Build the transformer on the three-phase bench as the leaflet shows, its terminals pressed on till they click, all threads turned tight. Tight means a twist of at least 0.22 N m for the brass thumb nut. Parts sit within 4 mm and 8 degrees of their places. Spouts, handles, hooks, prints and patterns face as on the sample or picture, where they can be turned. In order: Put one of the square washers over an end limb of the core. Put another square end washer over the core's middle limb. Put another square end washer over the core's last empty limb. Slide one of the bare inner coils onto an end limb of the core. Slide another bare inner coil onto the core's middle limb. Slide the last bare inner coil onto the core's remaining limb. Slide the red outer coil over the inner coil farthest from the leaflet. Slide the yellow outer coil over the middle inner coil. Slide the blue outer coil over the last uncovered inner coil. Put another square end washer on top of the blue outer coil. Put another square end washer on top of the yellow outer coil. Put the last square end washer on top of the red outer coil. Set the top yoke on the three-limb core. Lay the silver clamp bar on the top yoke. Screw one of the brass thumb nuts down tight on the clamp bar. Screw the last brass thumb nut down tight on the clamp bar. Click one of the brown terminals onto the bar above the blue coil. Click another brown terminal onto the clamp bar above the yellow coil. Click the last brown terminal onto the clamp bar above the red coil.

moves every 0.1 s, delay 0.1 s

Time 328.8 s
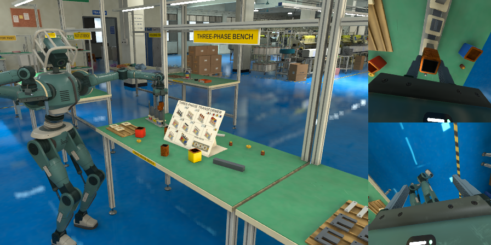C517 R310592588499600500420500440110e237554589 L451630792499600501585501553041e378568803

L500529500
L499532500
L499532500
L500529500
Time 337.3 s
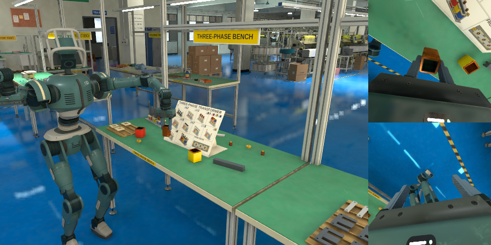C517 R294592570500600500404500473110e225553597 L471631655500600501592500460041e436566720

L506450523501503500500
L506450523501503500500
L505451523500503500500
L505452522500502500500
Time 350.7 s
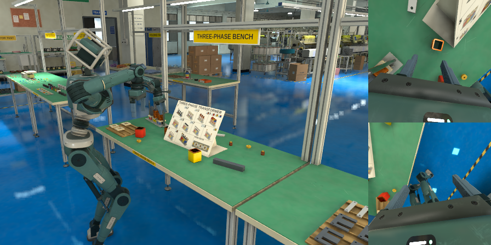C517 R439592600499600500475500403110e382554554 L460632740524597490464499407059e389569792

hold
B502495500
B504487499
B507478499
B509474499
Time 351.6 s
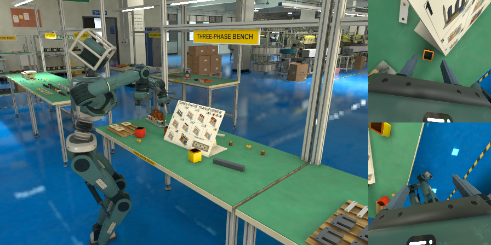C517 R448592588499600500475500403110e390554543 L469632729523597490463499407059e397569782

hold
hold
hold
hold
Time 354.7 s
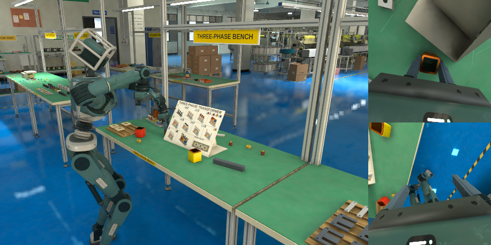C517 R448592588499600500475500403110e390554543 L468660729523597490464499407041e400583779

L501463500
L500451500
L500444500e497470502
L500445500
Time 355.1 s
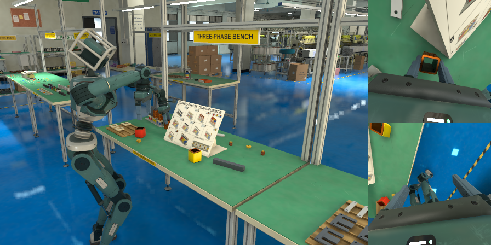C517 R448592588499600500475500403110e390554543 L469644729523597490463499407041e399576781

L500447501500499500500
L498451503500497501500
L496464509499493502500
L494478516498489503500
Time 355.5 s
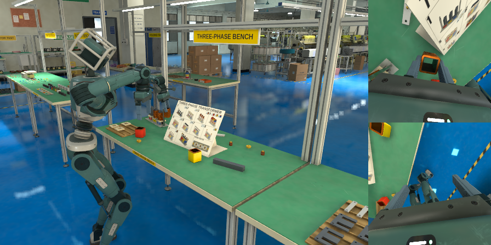C517 R448592588499600500475500403110e390554543 L468623730523597491466499406041e397566781

L491491522498485503500
L490497524499483504500
L489500525499482504500
L490500525499481504500
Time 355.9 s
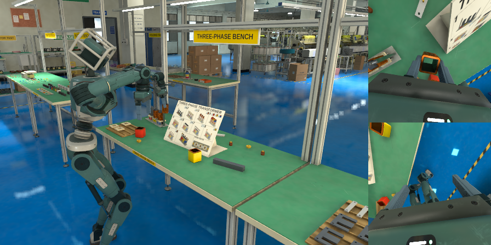C517 R448592588499600500475500403110e390554543 L465619739519598493488496401041e393563784

L490500525499481504500
L490500525499481504500e488496507
L489500525499481503500
L489499526500481503500
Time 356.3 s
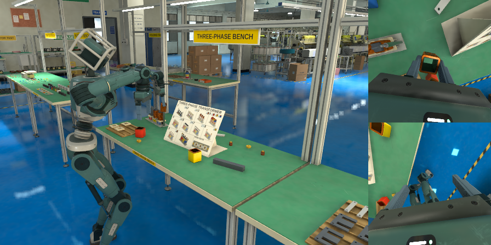C517 R448592588500600500475500403110e390554543 L461620750515599497516494401041e388563788

L489500526500482503500
L490500525500482503500
L490500525500481503500
L490499525500481503500
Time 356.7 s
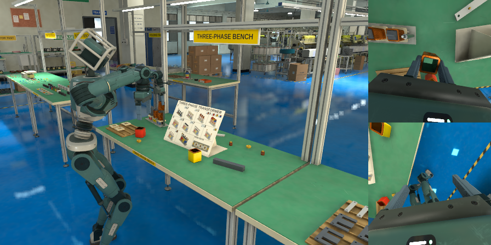C517 R448592588499600500475500403110e390554543 L456620760511599500542496409041e382562791

L489499525500481503500
L489499525501481502500
L489499525501481502500
L489499526501481502500
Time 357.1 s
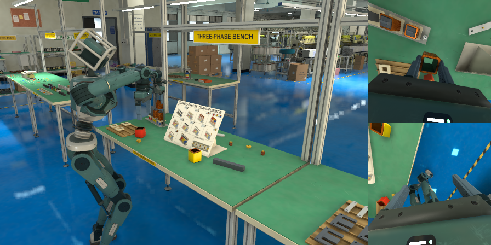C517 R448592588499600500475500403110e390554543 L452620771507600504565498424041e378563793

L490500525501482502500e491496503
L490500525502482502500
L490500525502481501500
L489501525502481501500
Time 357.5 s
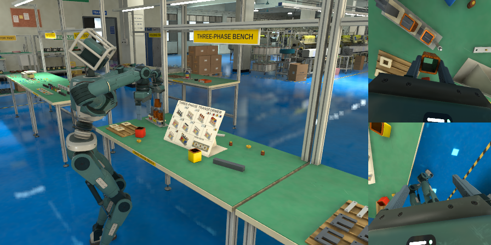C517 R448592588499600500475500403110e390554543 L448620782503600507583502445041e374562795

L489502525502481501500
L489503525502481501500
L489503525503481501500
L490503526503481501500
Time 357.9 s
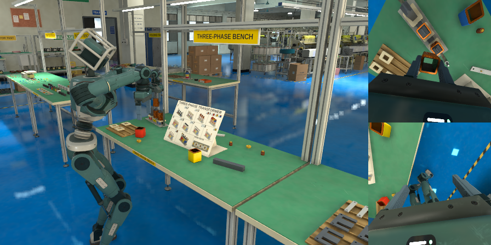C517 R448592588499600500475500403110e390554543 L443621792499599511595504470041e370563797

L490503526503482501500
L489504525503482501500
L489503525503481500500
L490503525504481500500
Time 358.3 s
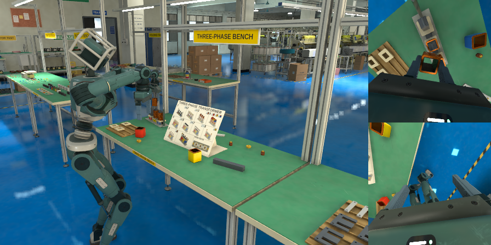C517 R448592588500600500475500403110e390554543 L439623803494599514600506496041e367564798

L490503525504482500500
L489503525504482500500
L489503525504481499500
L490503525504481499500
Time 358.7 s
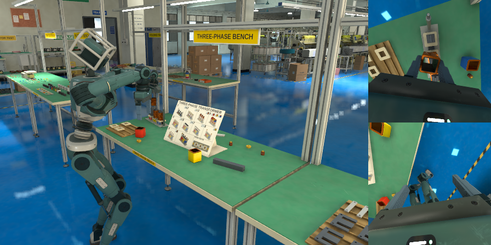C517 R448592588499600500475500403110e390554543 L434624814490598518597506524041e365565798

L490503525505482499500e497498500
L490503523505483499500
L492502518504487499500
L495502512502491500500
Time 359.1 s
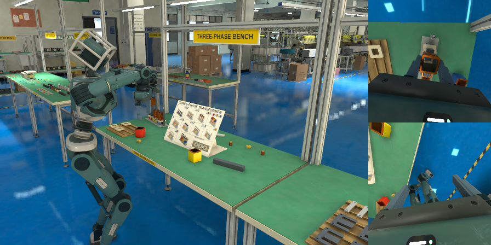C517 R448592588500600500475500403110e390554543 L430626824487597521588502548041e364565799

L498501506501496500500
hold
hold
L500501500500500500500
L501504500
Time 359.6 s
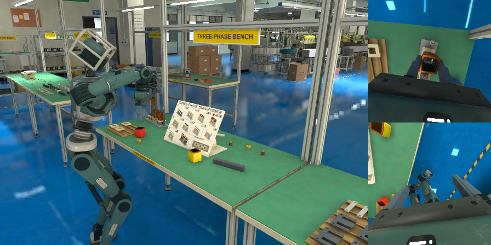C517 R448592588500600500475500403110e391554543 L430626826486597522585501553041e364566799

L501507500
L500509499
L500515499
L500522500
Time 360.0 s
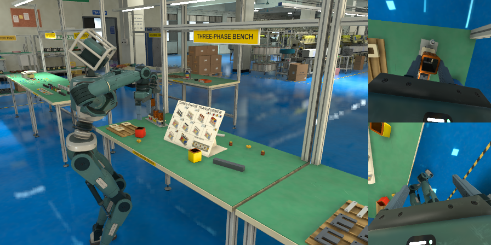C517 R448592588499600500475500403110e391554543 L430629826485597522585501553041e365567799

L500529500
L500533500
L500533500
L500529500
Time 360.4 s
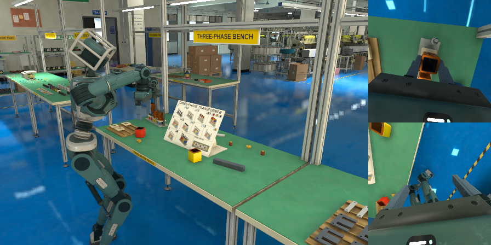C517 R448592588499600500475500403110e391554543 L430641826485597522585501553041e366571799

L500519500
L500510500
hold
L500501499
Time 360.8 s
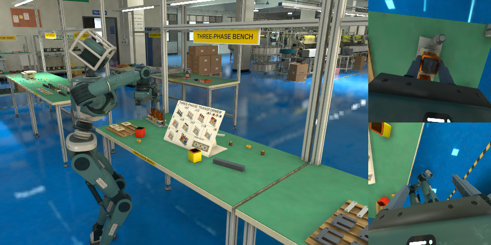C517 R448592588500600500475500403110e391554543 L430649826485597522585501553041e367574799

hold
hold
L500502500500499500512
hold
hold
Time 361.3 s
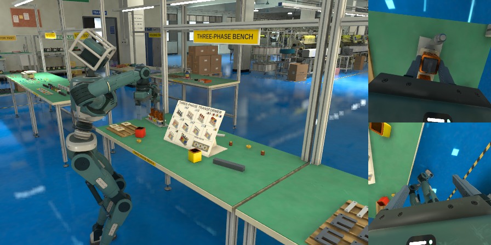C517 R448592588500600500475500403110e391554543 L430650826485596522585501553046e368574799

hold
L499499500
L499492500
L500483499
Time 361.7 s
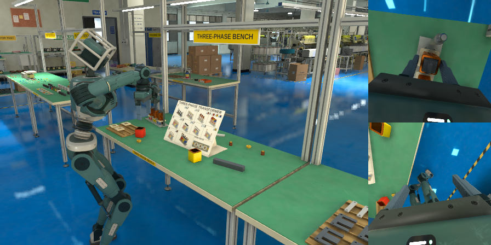C517 R448592588500600500475500403110e391554543 L429650826485596522585501553053e368574799

L500473492499502500500
L498467483498504500524
L497471468497508500500e486486502
L495481456496511500500
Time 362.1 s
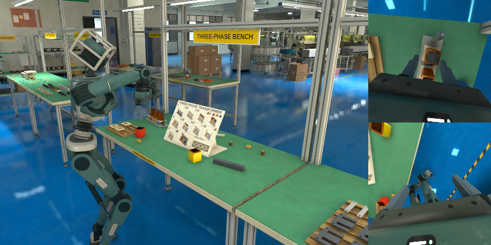C517 R448592588499600500475500403110e391554543 L429638821486597521587501550058e365571799

L495492447495512501500
L494499445495513501500
L495505444495513500500
L494509444494513500500
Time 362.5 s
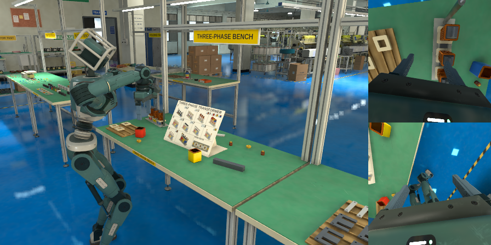C517 R448592588499600500475500403110e391554543 L427635799489598517594505533077e360568800

L494511444494513500500e505500499
L495511444495513500500e507499499
L495511445495513500500e511499498
L494512445495513500500
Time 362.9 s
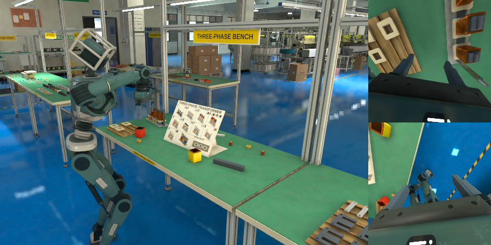C517 R448592588499600500475500403110e391554543 L424639776493599511599506515077e361568800

L494512445495514499500
L495511444495514499500
L495510444495513499500
L495510444496513498500
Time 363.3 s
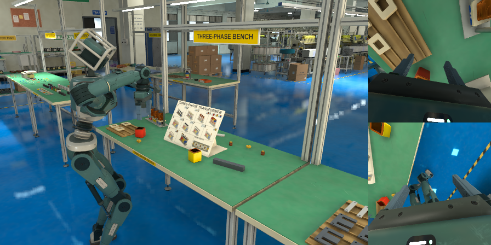C517 R448592588500600500475500403110e391554543 L422644753495600506600505494077e368569798

L494511446496513498500e532502487
L495511448496513498500
L496509458497510499500
L497505470497507499500
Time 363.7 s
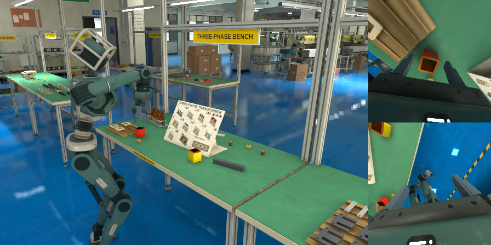C517 R448592588499600500475500403110e391554543 L419648731498600501597502476077e382571793

L498502484498504499500
L499501494
hold
hold
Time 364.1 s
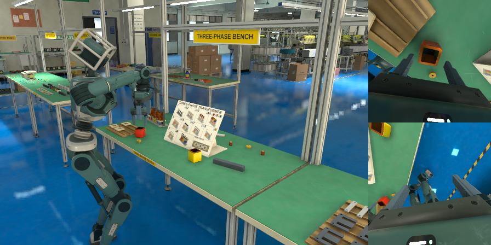C517 R448592588499600500475500403110e390554543 L418649725499600499596500471077e387572790

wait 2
L501507501
L501515501
L500522501
L500524501
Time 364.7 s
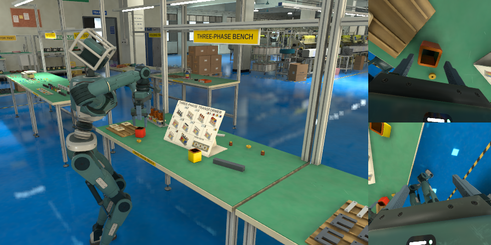C517 R448592588500600500475500403110e390554543 L419652725499600499596500471077e388574790

L500520500
L500512500
L500505500
hold
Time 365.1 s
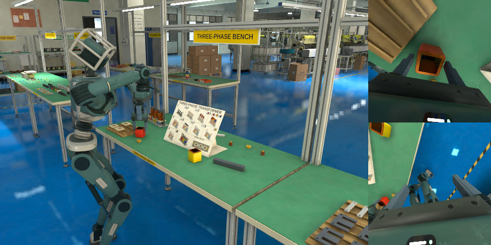C517 R448592588500600500475500403110e390554543 L418660725499600499596501471077e389578789

hold
L500500500500500500476
hold
hold
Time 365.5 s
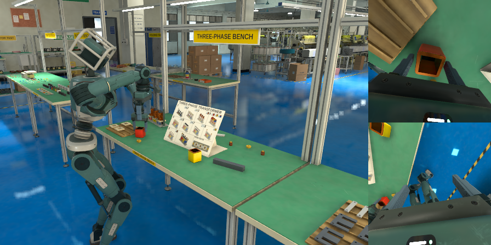C517 R448592588500600500475500403110e390554543 L418660725499600499596500471073e389579789

hold
hold
hold
L500498500500500500493
L501492502
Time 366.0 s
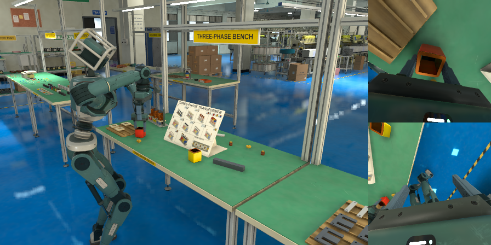C517 R448592588499600500475500403110e390554543 L418660725499600499596500471059e389579789

L501483506500499500500
L502473516500496500500e484482509
L503467528500493500500
L505466539500490500500
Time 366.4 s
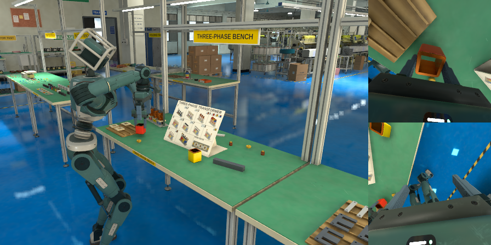C517 R448592588499600500475500403110e390554543 L419653730499600499597501475059e385575791

L505469545500489500500
L505473549501488500500
L505476550501488500500
L506480551500487500500
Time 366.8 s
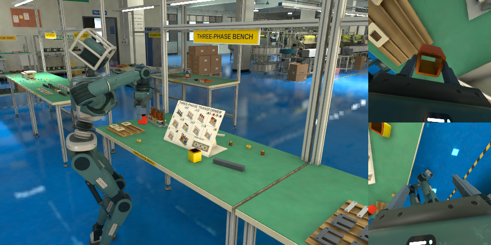C517 R448592588499600500475500403110e390554543 L421641749499600499600501491059e370570798

L506484552500487500500
L506485553501487500500e476496504
L506485554501487500500
L506485553500487500500
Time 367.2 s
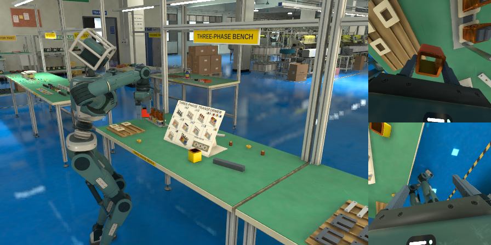C517 R448592588500600500475500403110e390554543 L424635771499600500600501509059e357569800

L506486553500487500500
L506486553501487500500
L506486553501487500500
L506486553501487499500
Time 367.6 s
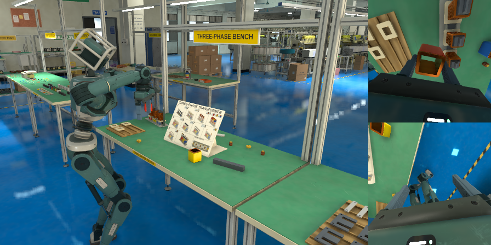C517 R448592588500600500475500403110e390554543 L427629793498600499596502528059e353569801

L506488553501487499500
L506493553501487500500e512495498
L506497549500488500500
L505499539501490500500
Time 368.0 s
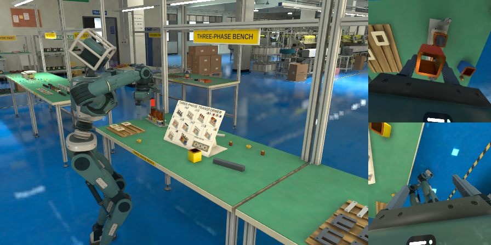C517 R448592588500600500475500403110e390554543 L429626816499600499589501546059e356568801

L503501527501493500500
L502501513
hold
hold
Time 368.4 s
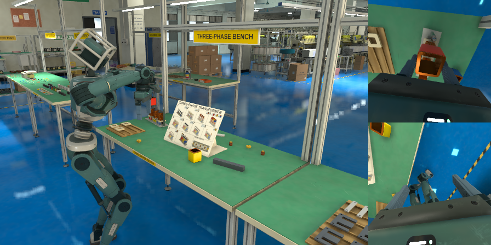C517 R448592589500600500475500403110e391554543 L430627826499600500585501553059e360568800

hold
L500500499
L500502498499500500500
L499505498
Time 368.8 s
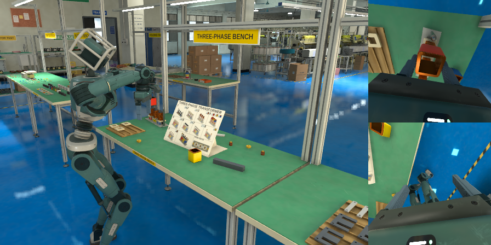C517 R448592588499600500475500403110e391554543 L430627825499600500585501553059e360568800

L500508499
L500515500
L500522500
L500528500
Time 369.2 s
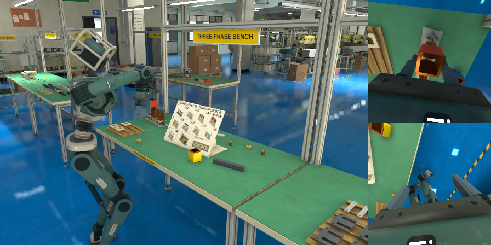C517 R448592588499600500475500403110e391554543 L430633825499600499585502553059e361570800

L499531499
L499531499
L500528500
L500519500
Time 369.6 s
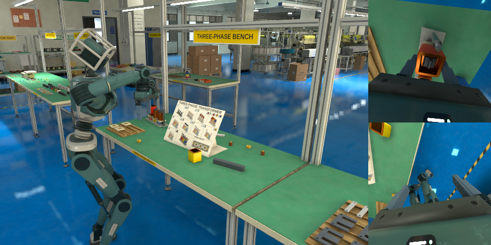C517 R448592588499600500475500403110e391554543 L430646825499600499585502553059e361574800

L500509500
L500502499
hold
hold
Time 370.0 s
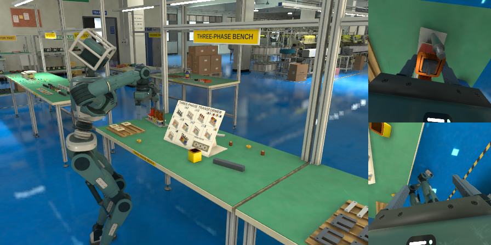C517 R448592588500600500475500403110e391554543 L430650825499600499585501553059e362576800

hold
L499501500499500500512
hold
hold
L500500500500500500500
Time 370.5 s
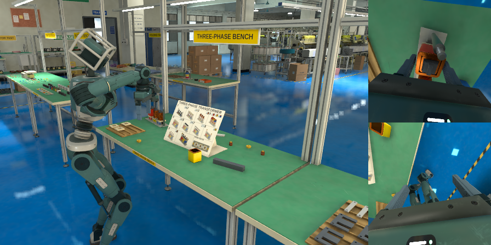C517 R448592588500600500475500403110e390554543 L430650825499600499585501553071e362576800

R504503502500501500500 L500495500
R510509505500503500500 L500487500
R520517511500506500467 L499477497500502500500e496490501
R531525516500510500500 L498470493500506500500e492487501
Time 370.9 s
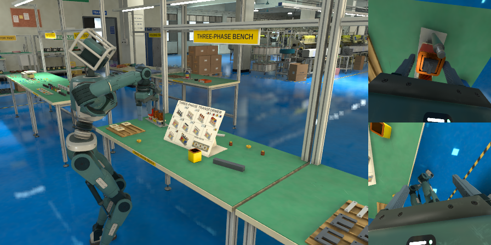C517 R450594589499600500473500404110e393555543 L430648825499600499585501553071e362575800

R533528518500511500500 L496472490500508500500e489487501
R529525515500509500500 L495481488500509500500e488493501
R523519512499507499500e543561510 L495488488500510500500
R521518511500506499500e540565516 L494491488500510500500
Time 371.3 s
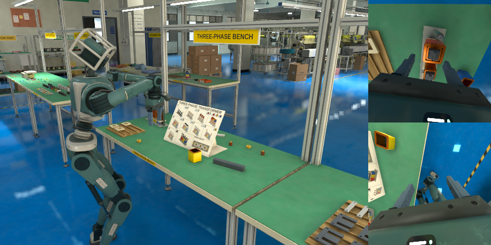C517 R462604596499600500460500408078e411567544 L429637821500600499590501544071e358571801

R526522514500508500500e536551521 L494488485500512500500
R534528518500511500500e533535524 L492485480500515500500
R539532522500512500500e530523524 L491483477500518500500
R541535522500513500500e527514523 L490483476500519500500
